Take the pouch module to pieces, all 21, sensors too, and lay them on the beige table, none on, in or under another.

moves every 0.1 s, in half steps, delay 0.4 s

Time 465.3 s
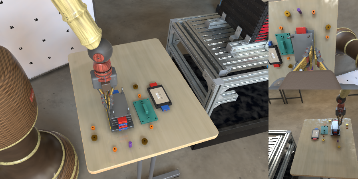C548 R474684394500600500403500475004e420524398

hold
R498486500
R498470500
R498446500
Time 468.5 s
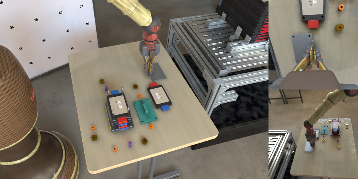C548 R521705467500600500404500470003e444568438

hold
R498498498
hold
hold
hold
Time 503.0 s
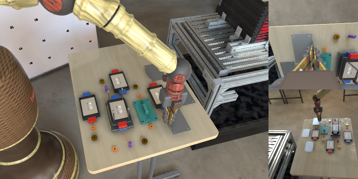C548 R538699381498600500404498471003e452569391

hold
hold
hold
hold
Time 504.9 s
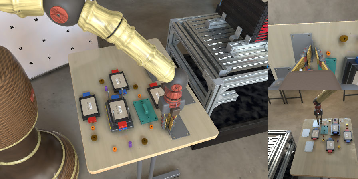C548 R537706381500600500404500471016e453573391

R485404508500500500540
R469400515500500500540
R454406523500502502540
R441414529500502502540
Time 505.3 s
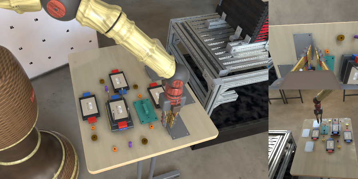C548 R537697381500600500404500471022e451565391

R433422535500502502540
R420444541500502502540
R412466544500502502533
R406486546
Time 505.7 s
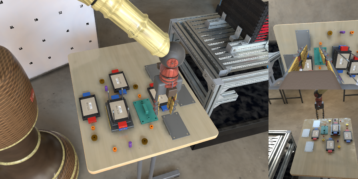C548 R528677386501600500404501472056e442545394

R405498549
R403504549500502502500
R404502547
R414500541502502502500
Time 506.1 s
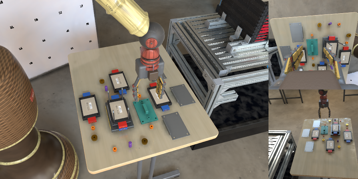C548 R511669395501600499404501473091e430529399

R423500536
R441500529
R458500521500502502500
R477500511
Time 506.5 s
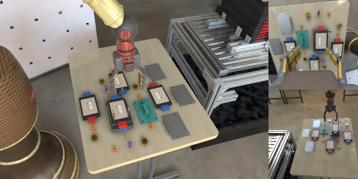C548 R491670405501600500403501474098e420521404

hold
hold
hold
R498496498
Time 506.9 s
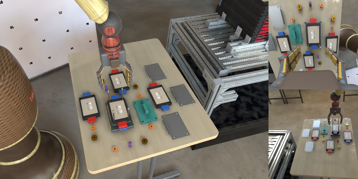C548 R481670410501600499403501475098e416518406

hold
R498496498
hold
hold
R500518498
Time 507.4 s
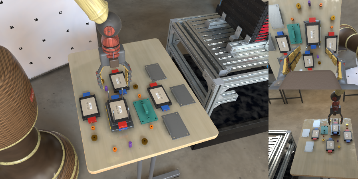C548 R481670410500600500403500475098e416518406

R500542498
R498570498
R498584498
R498584498
R500570498
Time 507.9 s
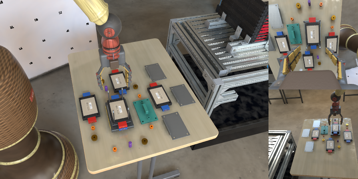C548 R481675410500600500403500475098e418521406

R498550498
R496532498
R500512500
hold
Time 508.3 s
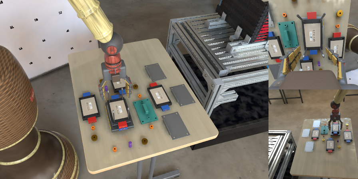C548 R482693410500600500403500475098e428533407

hold
hold
R498498498500500500471
hold
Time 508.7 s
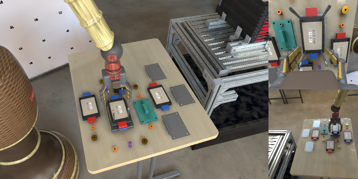C548 R482697410500600500403500475098e430536407

hold
hold
hold
hold
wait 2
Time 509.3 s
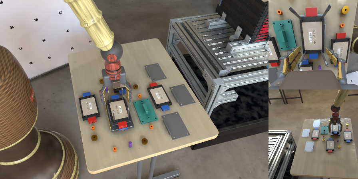C548 R482697410500600500403500475095e430536407

hold
hold
R498494500
R498478500
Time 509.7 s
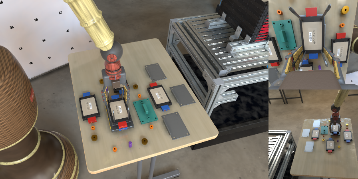C548 R482697410500600500403500475080e430536407

R498456498
R500428498
R498410500
R498398500
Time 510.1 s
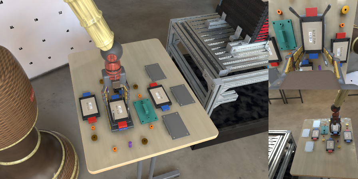C548 R481696410500600500403500475079e429535407

R498400504500498502500
R505418524
R511442549
R518468574
